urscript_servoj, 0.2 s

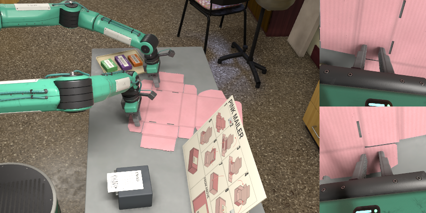R joints 98 12 -124 78 93 -58 84, 690 -60 817, 20 -6 -98, -30 -95 0, 26. L joints 82 19 -95 50 85 -66 14, 820 181 817, 21 -7 -97, -30 -95 0, 26. Torso joints 593. Base. Camera 513 -1128 1847, 18 73 -66, 98 -20 5
servoj([1.7154, 0.2175, -2.1643, 1.3671, 1.6186, -1.0173, 1.4588]) # right
rq_move(195) # right
servoj([1.4225, 0.3350, -1.6567, 0.8667, 1.4892, -1.1573, 0.2524]) # left
rq_move(195) # left
set_torso([0.593])
set_base([0.000, 0.000, 0.0000])

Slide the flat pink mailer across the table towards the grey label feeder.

servoj([1.7205, 0.2856, -2.1780, 1.4296, 1.5838, -0.9963, 1.4011]) # right
rq_move(194) # right
servoj([1.4223, 0.3619, -1.6732, 0.9944, 1.4465, -1.1646, 0.4264]) # left
rq_move(194) # left
set_base([0.000, 0.000, -0.0002])
